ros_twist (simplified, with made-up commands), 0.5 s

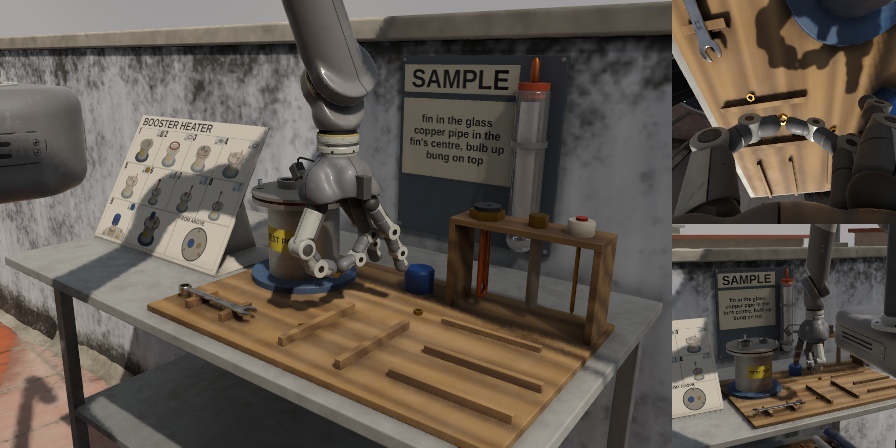R 553 43 88, 0 0 -100, 100 -8 0, 5, tips 0 -17 159, 30 103 172, 0 12 160, -30 103 172. Base. Camera -30 -565 385, 67 70 -26, 72 -69 0

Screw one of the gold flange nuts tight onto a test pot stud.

twist: {linear: {x: 0.079, y: 0.156, z: 0.196}, angular: {x: -0.01, y: -0.01, z: -0.47}}
gripper: {position: 0.000}
thumb: {thumb_x: 0.000, thumb_y: 0.000, thumb_z: 0.000}
index: {index_x: 0.000, index_y: -0.010, index_z: 0.005}
middle: {middle_x: 0.000, middle_y: 0.000, middle_z: 0.000}
ring: {ring_x: 0.000, ring_y: -0.009, ring_z: 0.005}
cmd_vel: {linear: {x: 0.000, y: 0.000}, angular: {z: 0.000}}
